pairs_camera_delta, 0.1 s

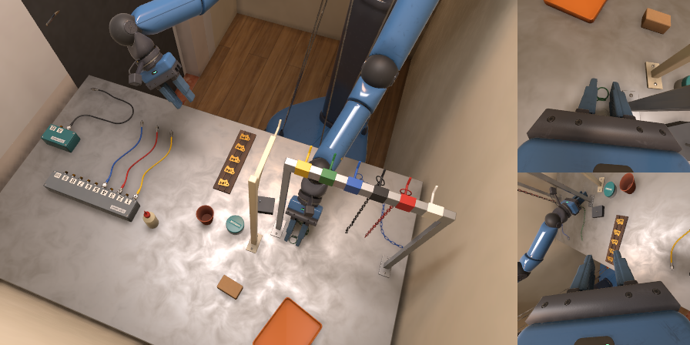R -206 -201 1045, 54 66 52, -84 33 44, 36. L 103 198 1135, -31 90 30, -91 -37 19, 25. Base. Camera 1119, 0 -46 -89

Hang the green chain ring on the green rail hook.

R: position x=+0 y=+1 z=+0 | L: position x=+0 y=+2 z=+1 rotation rx=+0.1 ry=+0.2 rz=-0.1 grip=-2 | base forward=+0 left=+0 turn_left=+0.0
